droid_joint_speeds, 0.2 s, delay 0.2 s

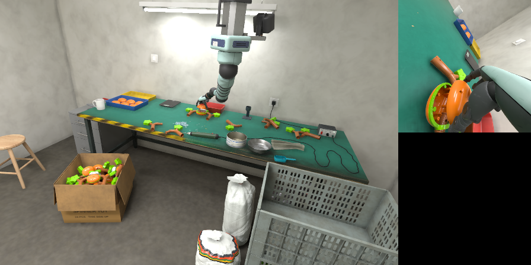R joints -59 43 45 -42 -41 -30, 227 675 841, 23 28 -93, -57 82 11, 65, tips 13 -9 124, 25 99 125, 5 45 63, -12 43 56, -28 41 51. Torso joints 279. Base. Camera -800 -1088 1544, 45 78 -44, 88 -48 5

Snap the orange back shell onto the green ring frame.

[-0.01, 0.00, -0.03, 0.02, 0.02, -0.02, 0.53, 0.000, 0.000, 0.000, 0.000, 0.000, 0.000, 0.000, 0.000, 0.000, 0.000, 0.000, 0.000, 0.000, 0.000, 0.000, 0.000, 0.000, 0.000, 0.00]
